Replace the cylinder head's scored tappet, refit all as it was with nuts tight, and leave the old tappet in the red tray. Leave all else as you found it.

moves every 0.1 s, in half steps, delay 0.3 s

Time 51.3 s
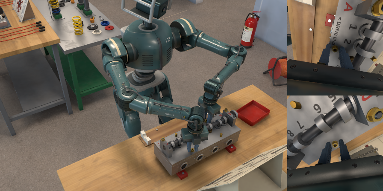C541 R550767462500600500599500513025e479707486 L574768509500600500551500414025e619708570

R500488500500502500500 L500482500500506500500
R500472500500508500500 L500460500500518500500
R501450502500534500500 L500436500500548500500e501460497
R501436502500562500500 L501424502500580500500
R501436502500576500500e502464499 L505432502500598500500e503476501
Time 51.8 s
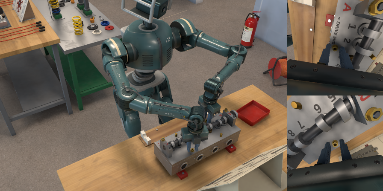C541 R550765462500600500599500510025e479706486 L574764509500600500546500411025e619706569

R503444503503580501500e504468500 L511452502500606500500e503478508
R507462508503582501500e508478504 L516474503501606502500
R509476512500586500500 L518486504500606500500
R509488514500588500500 L518494504500606500500
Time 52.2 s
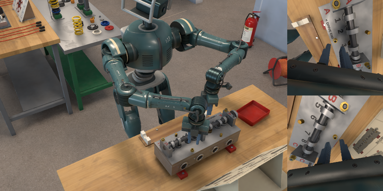C541 R551752463500600500591500460025e479699486 L576750509500600500480500402025e620699570

R511492513501590502500 L521498505500608500500
R512498515501588502500 L521500505500606500500e509500514
R514500516500588500500 L521500505500606500500e506494511
R512502515500586500500e510500503 L520500503500606500500e506498511
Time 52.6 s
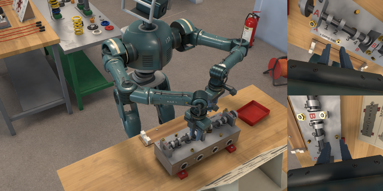C541 R553748465500600500548500412025e481698486 L580748510500600500416500445025e621699573

R512500515500588500500e510496503 L523500504500608500500e507502512
R514496514500588500500e510492503 L521500505500606500500e504500511
R513502517502588499500 L521502505500606500500e506500511
R512500515500588500500 L520498503498606501500
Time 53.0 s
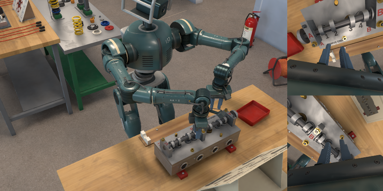C541 R556748468500600500485499401025e483697487 L584748510500600500402500522025e623699575

R513500517500588500500 L521498505498608501500
R514500516500590500500 L521500505499608498500
R514500514500588500500 L521502505499606498500
R512502515502588499500e510498505 L521502505500606500500e508496510
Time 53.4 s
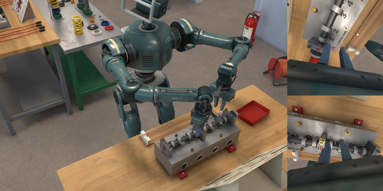C541 R558748472500600500427500431025e485698488 L589748512499600500447500585025e624699578

R513500517502588499500e512492504 L521500505500606500500
R513500517500586500500 L520498503500606500500
R512500515500586500500 L520500503500606500500
R512500515500584500500 L521500505500602500500
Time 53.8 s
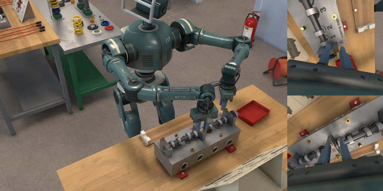C541 R561748475500600500400500491025e487697489 L594748513500600500524500597025e626699580

R510500511500574500500 L518500504498590501500
R507500506500544500500 L511500502498556501500e502494506
hold
hold
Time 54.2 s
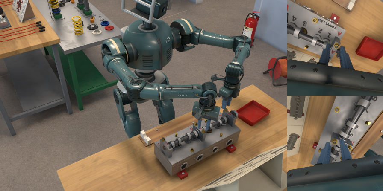C541 R564748478500600500413500549025e490698490 L598748513500600500583500556025e627701583

L500500500500500500500
hold
R501502502 L500502500
R501514502500502500500 L500512500
R500524500 L500524500
R500528500 L500528500
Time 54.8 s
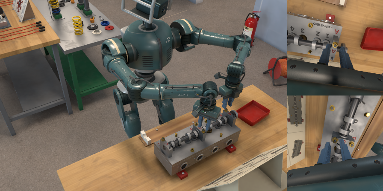C541 R564748478500600500416500555025e490698490 L598748513500600500588500548025e627700583

R500524500 L500524500
R500514500 L500514500
hold
hold
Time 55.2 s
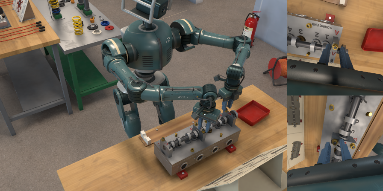C541 R564753479500600500417500555025e490701490 L598753513500600500588500548025e627702583

R500500500500500500475 L500500500500500500475
hold
hold
hold
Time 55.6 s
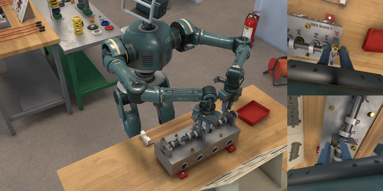C541 R564754479500600500417500555025e490701490 L598754513500600500588500548025e627702583

hold
hold
R498500501500458500500e498494501 L500500500500458500500
R498500501500416500500 L500500500500414500500
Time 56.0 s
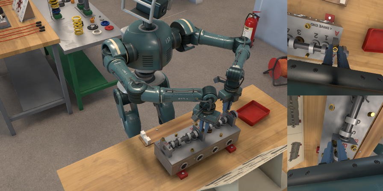C541 R564754478500600500417500555012e490701490 L598754513500600500588500548012e627702583

R498500501500398500500 L500500500500394500500
R498500501500396500500e502498499 L500500500502394499500
R498500501500394500500 L500500500502394499500
R498500501500396500500 L500500500500394500500
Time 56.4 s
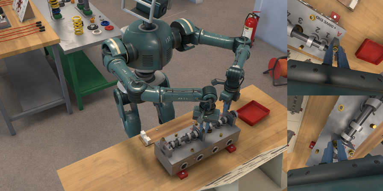C541 R564754478500600500400500510012e490701490 L598754513500600500554500584012e627702583

R498500501500394500500 L500500500500394500500
R498500501500396500500e500494500 L500500500500394500500e500506500
R498500501500396500500 L500500500502394499500e499498498
R498500501500394500500 L500500500502394499500
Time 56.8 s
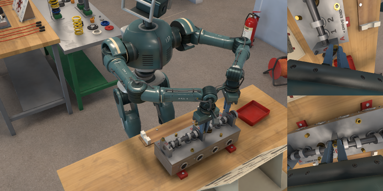C541 R564754478500600500422500438012e490701490 L598754513500600500478500598012e627703583

R498500501500394500500 L500500500500394500500
R498500501500396500500 L500500500500396500500e500500500
R498500501500396500500 L500500500500394500500
R498500501500396500500 L500500500500394500500
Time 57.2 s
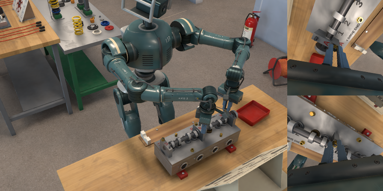C541 R564754479500600500487500401012e490700490 L598754513500600500415500553012e627703583

R498500501500396500500e497496497 L500500500500394500500e502496499
R498500501500396500500 L500500500500394500500
R498500501500396500500 L500500500500394500500
R498500501500396500500 L498500501500396500500
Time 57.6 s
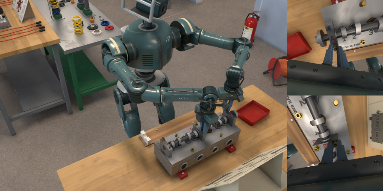C541 R564754479500600500560500420012e490700490 L599754513500600500403500477012e627703583

R498500501499396498500e497496499 L498500501500394500500e500502500
R498500501499396498500 L498500501500394500500
R498500501500398500500 L498500501501396502500
R498500501500398500500 L498500501501396502500e500496500
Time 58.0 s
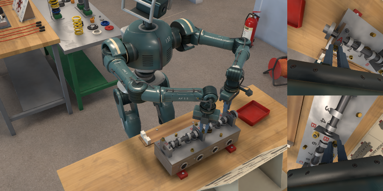C541 R564754479500600500599500485012e490700490 L599754513500600500448500415012e627703583

R500500500500398500500 L498500501500396500500
R500500500500396500500 L498500501500394500500
R500500500500396500500e500496500 L498500501500394500500e500506500
R500500500500404500510 L498500501500402500510
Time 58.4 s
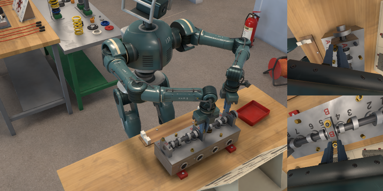C541 R564754479500600500581500558012e490700490 L599754513500600500523500403012e627703583

R500500500500440500500 L498500501501438502500
R498500501500478500500
hold
hold
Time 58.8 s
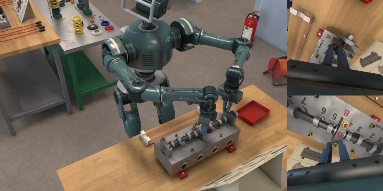C541 R564754479499600500530500595022e490700490 L598754514500600500578500437021e627704583

hold
R500500500500546500500 L502500499499544498500
R500500500500590500500 L502500499499588498500e499494498
R500500500500606500500 L500500500500606500500
R502500499500606500500 L500498500500608500500
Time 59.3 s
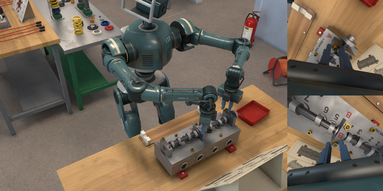C541 R564754479500600500533500595022e490700490 L598754514500600500576500435022e627704583

R500500500500608500500e500496500 L500500500500608500500e500504500
R500498500500608500500 L500500500500606500500e500496500
R500498500500608500500 L500500500500608500500
R500500500501608502500 L500500500500608500500
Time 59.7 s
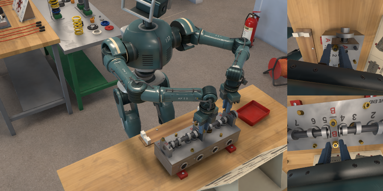C541 R564754479500600500590500543022e490700490 L598754513500600500508500400022e627704583

R500502500501608502500 L500502500500608500500
R500500500500608500500 L500500500500608500500e499496498
R500500500500608500500 L500500500500610500500
R500500500500608500500 L500500500500608500500
